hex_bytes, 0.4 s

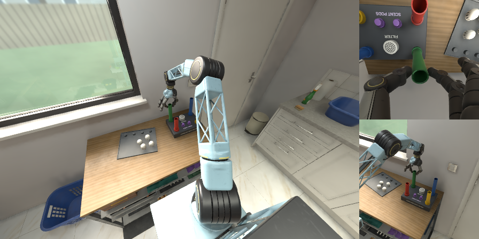R -88 673 890, -6 100 -2, -91 -7 -40, 33, tips 0 -28 175, 30 94 176, 0 29 178, -30 99 175. Base. Camera 939, 0 69 72, 100 0 0

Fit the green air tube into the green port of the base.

7FD80A767800800800A1280072580780090177780089680080090875B800800800
